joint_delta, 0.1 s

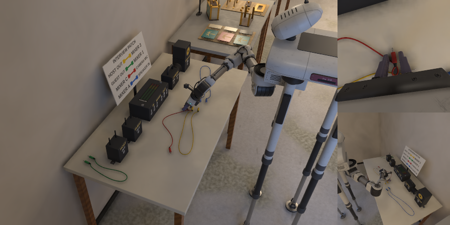R joints 67 90 -109 134 46 -68 78, 682 -8 20, 50 0 -87, 1 -100 1, 26. Torso joints 639. Base. Camera 138 1508 1361, 30 -70 -65, -92 -40 0

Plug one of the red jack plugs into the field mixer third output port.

R502511522506525493494500
